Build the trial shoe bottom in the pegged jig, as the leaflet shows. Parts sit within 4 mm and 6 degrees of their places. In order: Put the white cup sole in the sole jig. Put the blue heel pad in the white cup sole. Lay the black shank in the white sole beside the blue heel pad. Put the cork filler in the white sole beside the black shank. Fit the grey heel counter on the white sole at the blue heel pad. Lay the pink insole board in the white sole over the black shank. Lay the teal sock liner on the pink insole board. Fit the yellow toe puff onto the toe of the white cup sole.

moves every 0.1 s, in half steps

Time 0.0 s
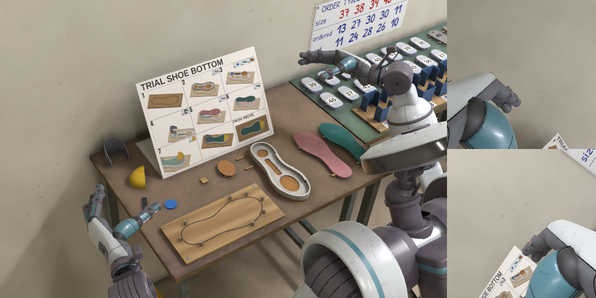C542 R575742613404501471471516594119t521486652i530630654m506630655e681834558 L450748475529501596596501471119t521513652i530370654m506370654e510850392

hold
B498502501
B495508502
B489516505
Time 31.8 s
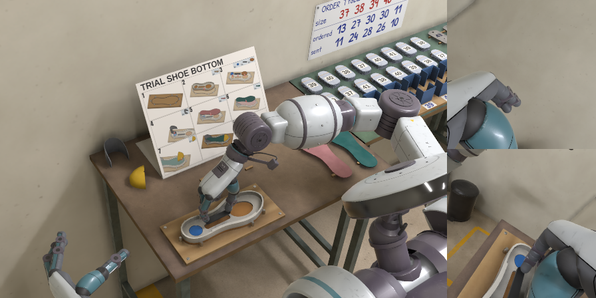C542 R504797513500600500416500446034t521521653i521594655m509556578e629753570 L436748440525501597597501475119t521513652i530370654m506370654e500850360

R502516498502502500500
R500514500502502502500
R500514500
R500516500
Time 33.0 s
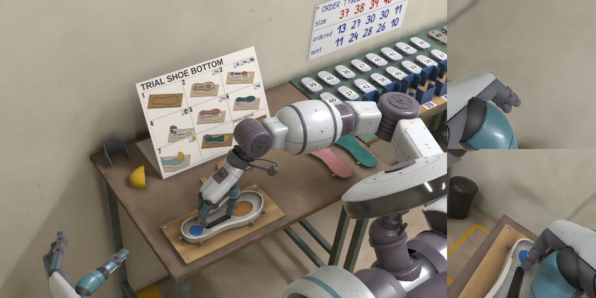C542 R504801513499600501416500446039t521517653i521599655m509554592e629755570 L436748440525501597597501475119t521513652i530370654m506370654e500850360

hold
hold
hold
hold
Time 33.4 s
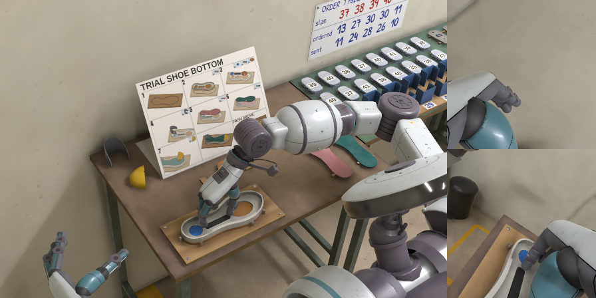C542 R504801513499600501416500446040t521516653i521600655m509554593e629755570 L436748440525501597597501475119t521513652i530370654m506370654e500850360

hold
R500468502501500504500t500505500i500496500
R502438512504502509500t500508500i500493500e517470503
R510426543513504528500t500511500i501490500e558472506
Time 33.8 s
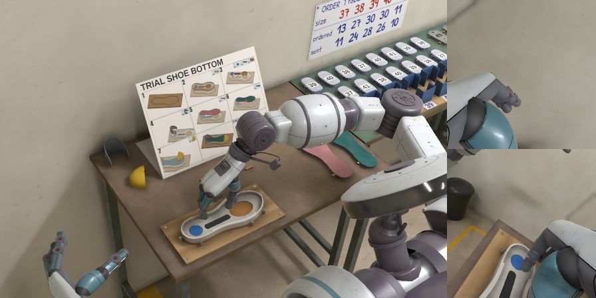C542 R504793515494600503415496447032t521522653i521595655m509554593e631752570 L436748440525501597597501475119t521513652i530370654m506370654e500850360

R516440578524504542500t500510500i500493500e597494507
R521464606529506550500t501504499i501494499m500500499e614516502
R521488618530506545500t500497500i500498500m500500501e611530496
R516502621524506530500t500499500i500497500e584524493
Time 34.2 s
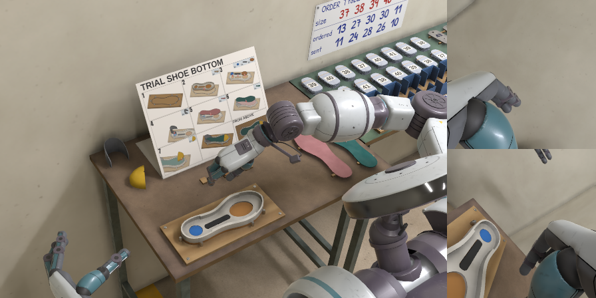C542 R507786538464590524417480448025t522526653i522589655m509554593e652754571 L436748440525501597597501475119t521513652i530370654m506370654e500850360

R512504622512508510500i500499500m500500501e552510495
R506500627496508487500t501511499i502489498m500500497e504488499
R503502630482508467500t500500501i500499500m500501500e466478504
R501510628470508455500t500499500e432478506
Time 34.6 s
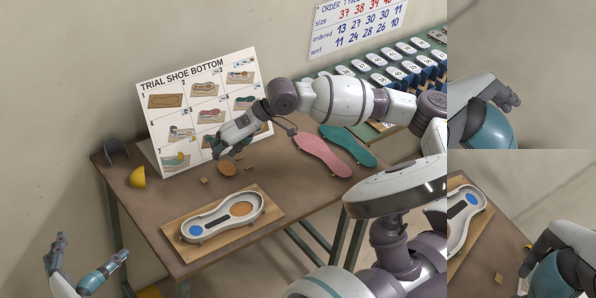C542 R508786561472594522413486452016t522532653i523582654m509554591e656753570 L436748440525501597597501475119t521513652i530370654m506370654e500850360

R500526616463506452500t499498501i499504501m500500502e409490504
R500542579467504463500e423502502
R497546541480502477500
R501536514492502487500
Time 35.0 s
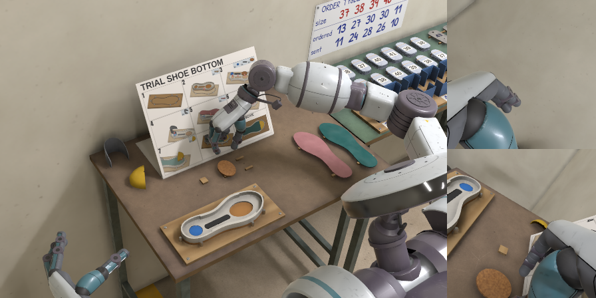C542 R510795579499600499410499457020t521530654i522586655m509554593e641753571 L436748440525501597597501475119t521513652i530370654m506370654e500850360

hold
hold
hold
R504514475
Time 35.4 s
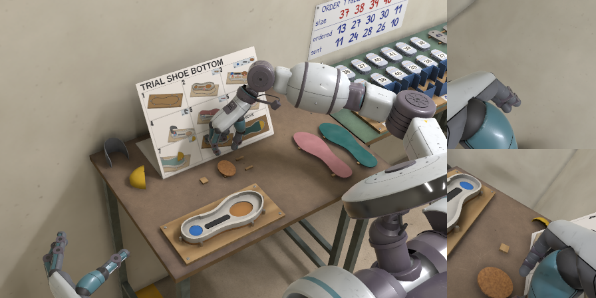C542 R510795579500600499410500457020t521530654i522586655m509554593e640754571 L436748440525501597597501475119t521513652i530370654m506370654e500850360

R508528454
R508538456502500500500
R504536477e512510500
R500532490
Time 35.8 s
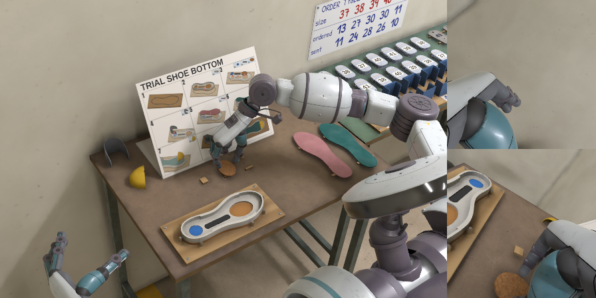C542 R511802571500600501410500457020t521530654i522586655m509554593e643756571 L436748440525501597597501475119t521513652i530370654m506370654e500850360

R500522498
R500510500
hold
hold
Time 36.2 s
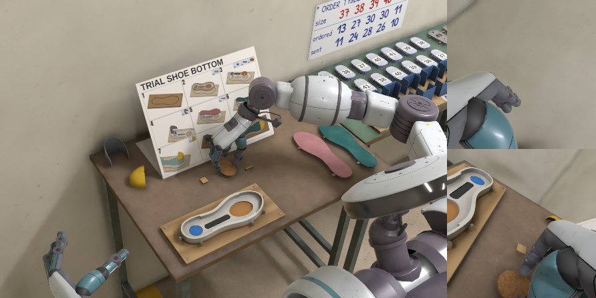C542 R511805571500600500410500457020t521530654i522586655m509554593e643757571 L436748440525501597597501475119t521513652i530370654m506370654e500850360

R500502500
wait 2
R500502500
R500504500t500504499i500499500
Rt500507499i500495500
Rt500507500
R500504502500500500500t500504500i501495500
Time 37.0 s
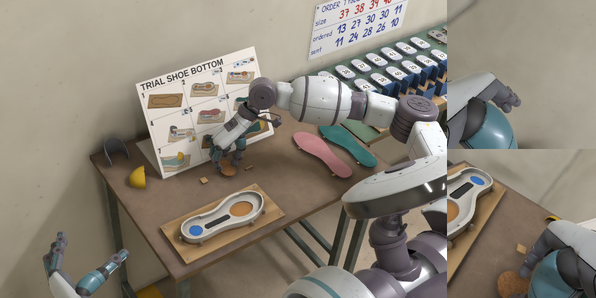C542 R511805571500600500410500457014t521535653i523583655m509554593e643758571 L436748440525501597597501475119t521513652i530370654m506370654e500850360

Rt500498500i501495500
Rt500501500i500499500
Rt500504499i500496499m500500499
Rt501508498i501493498m500499496
Rt501510498i501491498
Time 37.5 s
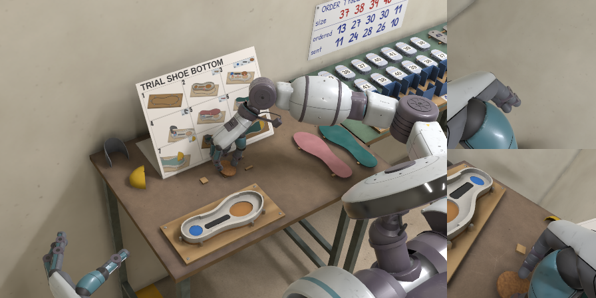C542 R511805571500600500410500457013t521535653i523582655m509554591e644758571 L436748440525501597597501475119t521513652i530370654m506370654e500850360

Rm500499496
Rm500500496
Rm500500496
Rm500500496
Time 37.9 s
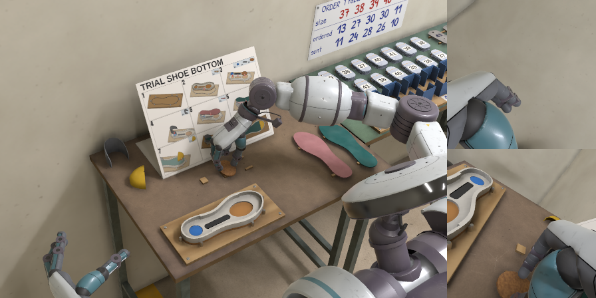C542 R511805571500600500410500457013t521535653i523582655m509554587e644758571 L436748440525501597597501475119t521513652i530370654m506370654e500850360

R500504500m500500496
R500502500
R500496500m500500496
R502480498500506500500
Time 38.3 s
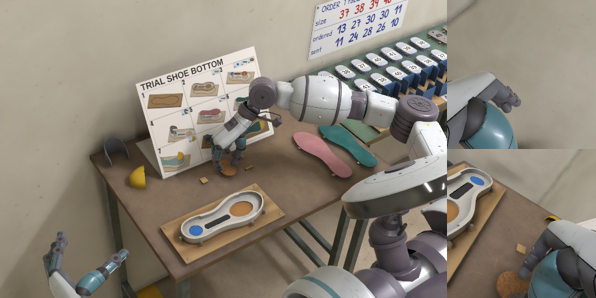C542 R511804571500600500410500457012t521535653i523582655m509554582e644758571 L436748440525501597597501475119t521513652i530370654m506370654e500850360

R501462494500514500500
R507450472500534500500m500501498e527458501
R511450449500552500500e543444500
R515462436502562500500e542444498
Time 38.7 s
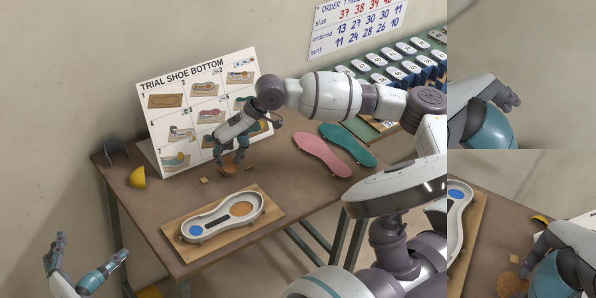C542 R513795564500600500401500484013t521535653i523582655m509554579e649750571 L436748440525501597597501475119t521513652i530370654m506370654e500850360

R515482434500562500500m500502499e534460498
R513494437500562502500e518484499
R515500436500564500500e500490500
R515500434500566500500e484486501
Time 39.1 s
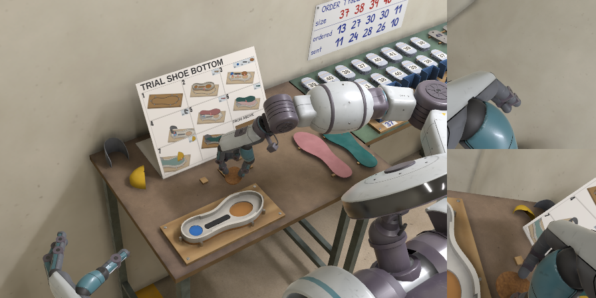C542 R516794550500600500405500530014t521535653i523582655m509556578e653745571 L436748440525501597597501475119t521513652i530370654m506370654e500850360

R514498430500570500500e462478501
R515500426500572500500e441478500
R516500420500572500500e420478498
R516504422502566498500e408482496
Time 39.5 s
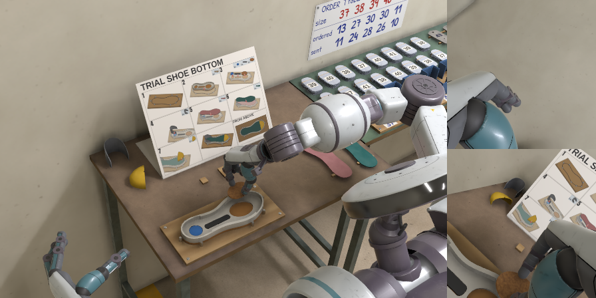C542 R519793534498600500431499573014t521535653i523582655m509556578e643741571 L436748440525501597597501475119t521513652i530370654m506370654e500850360

R514514432502552498500e411494494
R512520451500534498500e433498492
R506514475499518496500e463498497
hold
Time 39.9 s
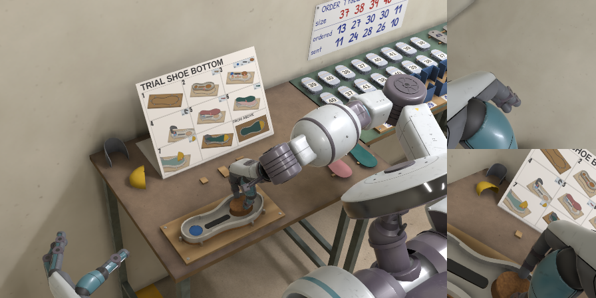C542 R521796526499600500449499586014t521535653i523582655m509556578e630740570 L436748440525501597597501475119t521513652i530370654m506370654e500850360

Rt501507498i501493498
Rt501504499i501496499m500499501
R500502500m500499503
R500508500498498502500m500499504
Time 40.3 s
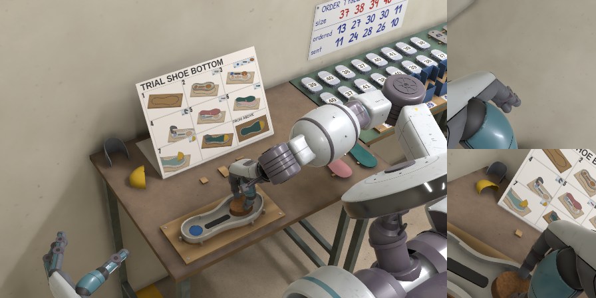C542 R521796526500600500449500586013t522535653i523582655m509555580e629740570 L436748440525501597597501475119t521513652i530370654m506370654e500850360

R502514500496498503500
R502516500496500503500
R500514500
R500516500
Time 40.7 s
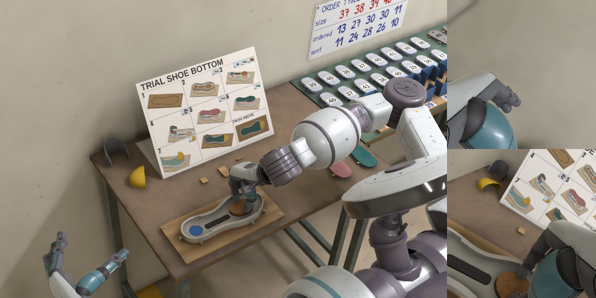C542 R521800526498600498448500586013t522535653i523582655m509555582e631742570 L436748440525501597597501475119t521513652i530370654m506370654e500850360

R500514500
R500510500m500500501
Rt500504499i500496499m500500502
R500500500t500501499i500499499m500499504
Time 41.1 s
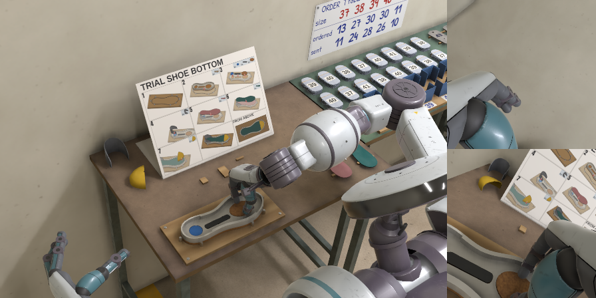C542 R521801526498600498448500586013t522535653i523582655m509555584e631744570 L436748440525501597597501475119t521513652i530370654m506370654e500850360

Rt500497500i499502500m500499506
Rt500495500i499503500m499501505
Rm499502505
Rt500497500i500503500m500500503
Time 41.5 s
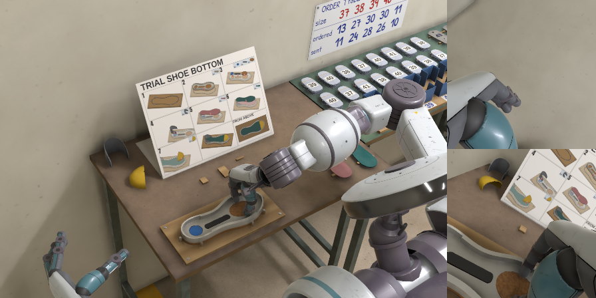C542 R521801526498600498448500586019t521531653i522585655m508555590e631744570 L436748440525501597597501475119t521513652i530370654m506370654e500850360

Rm500500502
Rm500499502
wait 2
Ri500499500
Li498500500m500515500
Li495500500m500548488
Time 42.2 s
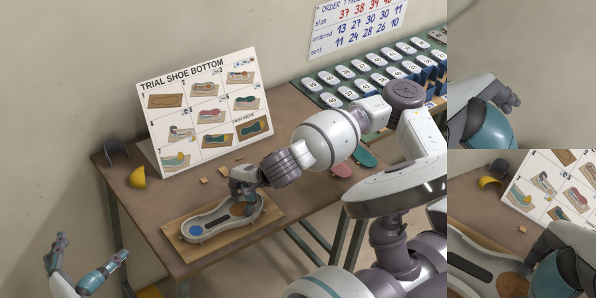C542 R521801526498600498448500586019t521530653i523586655m508554592e631744570 L436748440525501597597501475118t521514652i529370654m506378655e500850360

Li493500499m502569459
Li494500499m503557442
Lm503528452
hold
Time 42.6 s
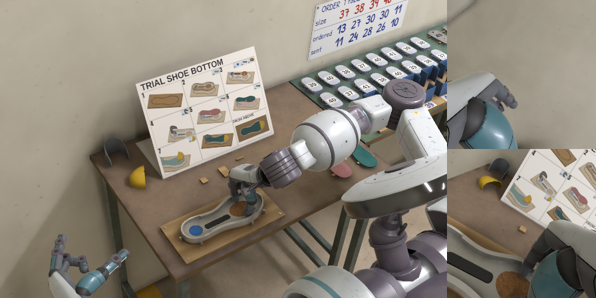C542 R521801526498600498448500586019t521530653i523586655m508554592e631744570 L436748440525501597597501475085t521514652i522371653m509445597e500850360

Lm500501493
hold
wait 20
R500470502500500502500 L495504531487506506500t500497501i499510502
R501440506503500504500e512464500 L491506563472514513500t500494501i499514502
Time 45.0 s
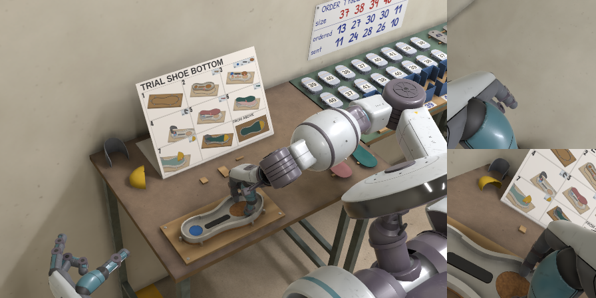C542 R521799526498600498448500586019t521530653i523586655m508554592e631743570 L436749442526505596596502474084t521513652i522373653m508446593e498849359

R503416526508502509500e524450498 L489506587458520524500t500491501i500515501
R504412546512504512500e538454499 L489508595449522534500t500489500i500512500
R506416568517504515500e553468501 L491508599446522540500t500489500i500505500
R509428586519504517500e561480499 L493508599447522546500t500489500i500505500
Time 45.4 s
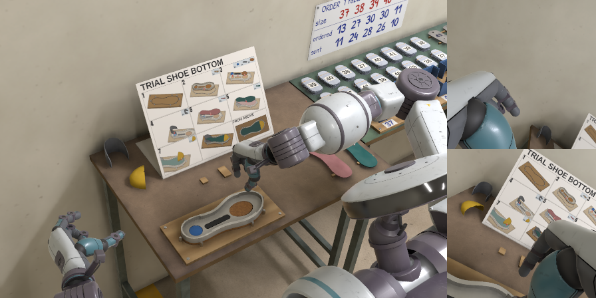C542 R521783533491599505450491586019t521530653i523586655m508554592e638734570 L434751459535537586591509459065t522502653i521389654m508446593e476828351

R510444600520506519500e569492500 L495510598450522552500t500494500
R510454604522506520500e569496498 L495510596455524553500t500494500
R508464592519504517500 L495508586464524549500t500497500i500504500m500500499
R508472578517504513500 L495510572475522543500t500493500i500507500m500500497
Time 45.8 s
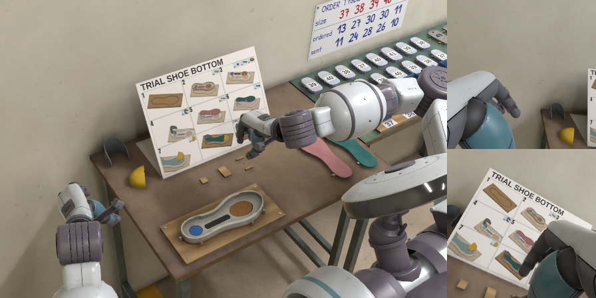C542 R523771556478595521456471585019t521530653i523586655m508554592e652733570 L433755480526577558574523437053t522493653i522393654m508446593e456797347

R504474570517504513500 L498508565480520538500t500498500i500500501m500500499
R505478562514504512500e536506498 L498508559484520533500i500497500m500500501e465400506
R506482556512502510500e532502496 L496508556487520531500i500496500e472442525
R506480554510502510500 L495508552491520528500e478504561
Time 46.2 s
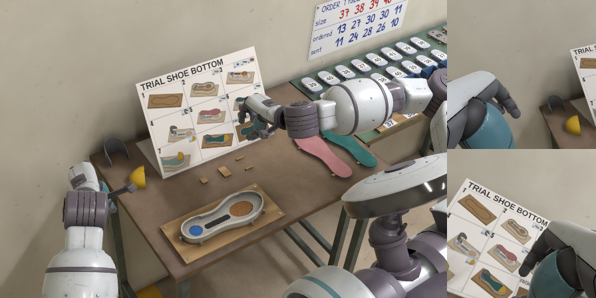C542 R524765570471591531461459582019t521530653i523586655m508554592e659734569 L432757492512589544557530423051t522491653i521393655m508446593e448778350

R504482554510502508500 L498512555491520528500e482540591
R503480560510502508500 L496514570490528532500e484552615
R504476568510502508500 L496516590486538537500e484538627
R505480560507502507500 L497520608485548539500e484518635
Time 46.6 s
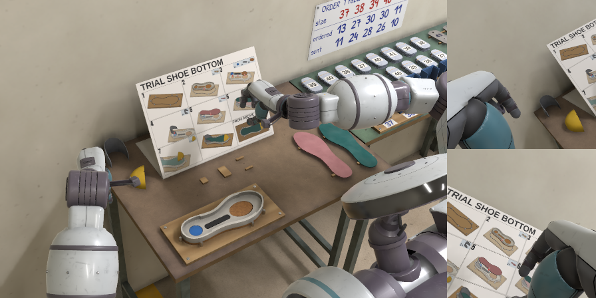C542 R525761581467587537464453580019t521530653i523586655m508554592e665735568 L430760503501593536537533413051t522491653i521393655m508445593e445788373

R504488532505502505500 L495520621485554539500
R502498510 L492524627484560535500
L491524630481562530500
L491526630481560528500
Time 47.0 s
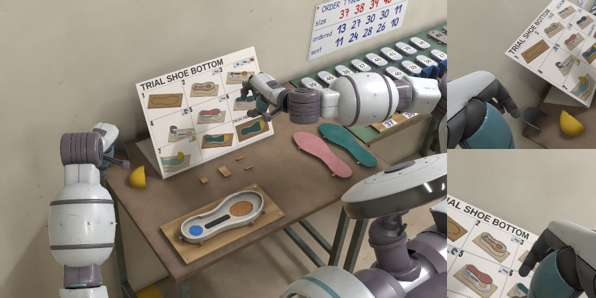C542 R525759587466585540466449579019t521530653i523586655m508554592e666735568 L428765528489596527490526404051t522491653i521393655m508445593e443786404

L491526632482560526500
L491526630486558525500
L491526630492554524500
L489536622498550523500
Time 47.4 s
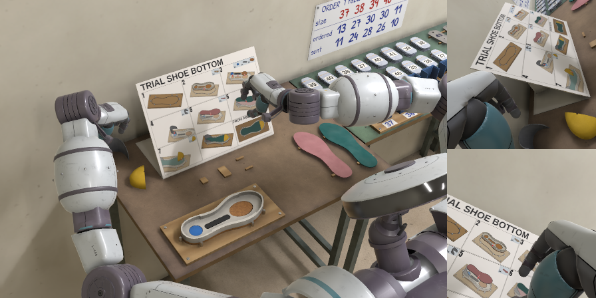C542 R525759587466585540467449579019t521530653i523586655m508554592e666735568 L426771556482596521447508416051t522491653i521393655m508445593e449776437

L490552614506546521500e551476613
L492564589509538519500
L493568552511528514500
L493554519510516510500
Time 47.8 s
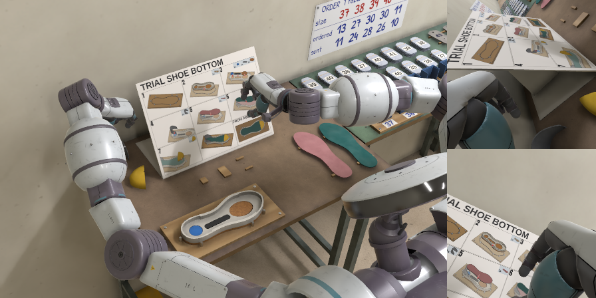C542 R525759588465585540467449579019t521530653i523586655m508554592e666735568 L425783579477592531421501438051t522491653i521393655m508445593e457773456

L494530503507506505500
hold
L500500498
hold
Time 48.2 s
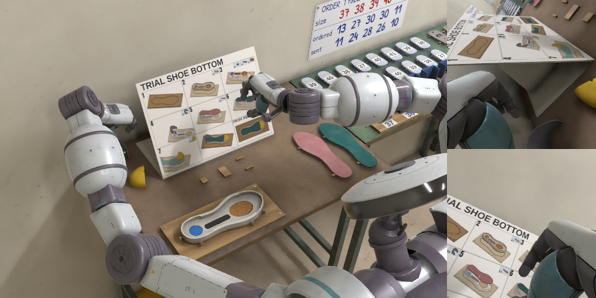C542 R525759587465585540467449579019t521530653i523586655m508554592e666735568 L424786579476591535420502441051t522491653i521393655m508445593e457775455

L500502500500500500500
L498504500
L497526496
L497554494502502500500
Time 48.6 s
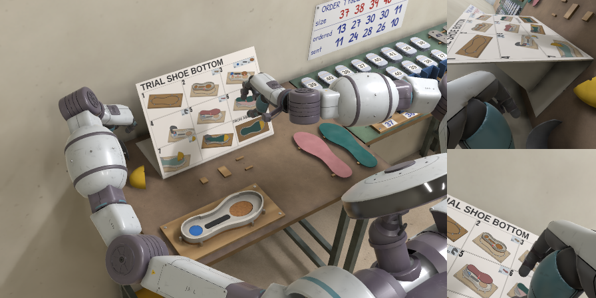C542 R525759587465585540466449579019t521530653i523586655m508554592e666735568 L424787579476591535420502441051t522491653i521393655m508445593e457777454

L497568494
L497562496
L500542500
L502526500
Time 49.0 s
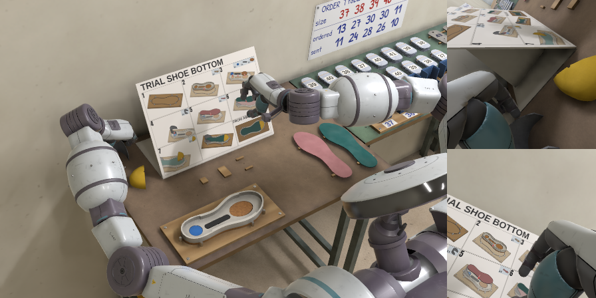C542 R525759587465585540466449579019t521530653i523586655m508554592e666735568 L423801578477590536419502441051t522491653i521393655m508445593e458784452

L502514500
L500514500
L500510500
hold
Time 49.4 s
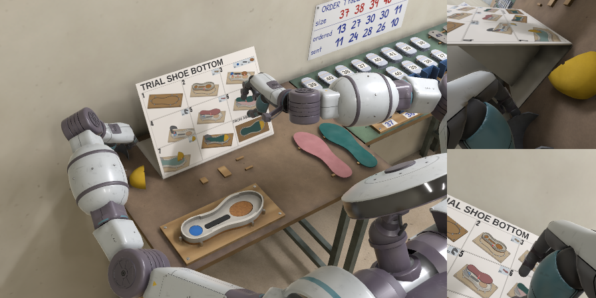C542 R525759587465585540466449579019t521530653i523586655m508554592e666735568 L423804578477590536419502441051t522491653i521393655m508445593e459785452

L500500500
Lt500498500i500502500
Lt500494500i500505500
Li500505500
Lt500495500i500505500
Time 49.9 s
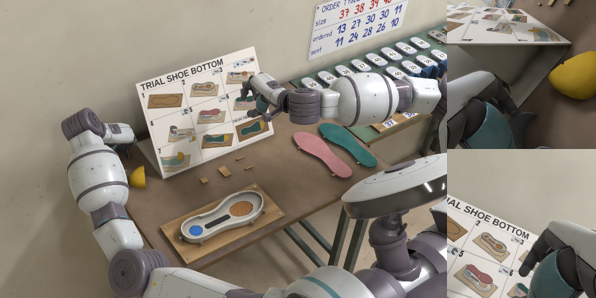C542 R525759587465585540466449579019t521530653i523586655m508554592e666735568 L423804578477590536419502441044t522486653i521397655m508445593e459785452

Lt500496500i500505500
Lt500496500i500505500
Lt500496500i500501500
Lt500498500i500503500m500500499
Lt500495500i501506500m500500497
Lt500492499i501510499m500501496
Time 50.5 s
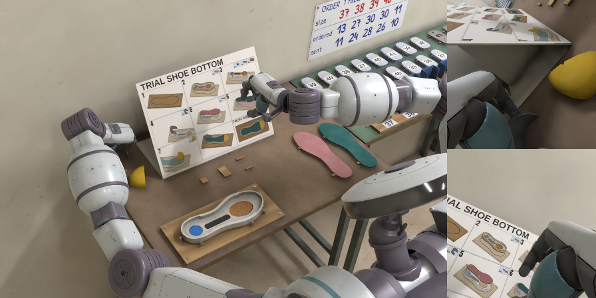C542 R525759587465585540466449579019t521530653i523586655m508554592e666735568 L423804578477590536419502441040t522484653i521401655m508445592e459785452

Lm500500496
Lt500490499i501510499m500500496
Lm500500496
Lt501490499m500500496
